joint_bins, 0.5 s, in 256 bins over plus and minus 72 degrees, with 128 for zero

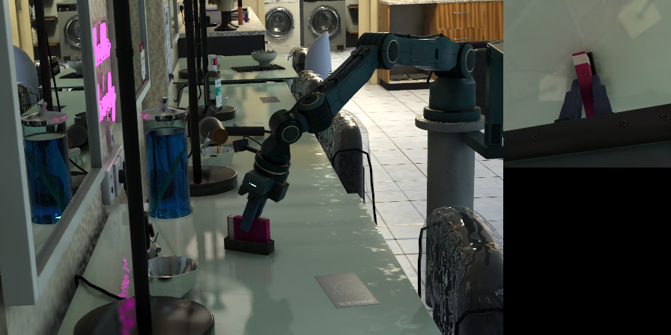R joints -50 76 42 39 51 47, 520 420 803, 35 -20 -92, -50 -87 0, 15. Camera 555 2019 1309, -3 -97 -24, -100 4 -4

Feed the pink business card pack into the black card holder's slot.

128 130 126 127 127 129 0
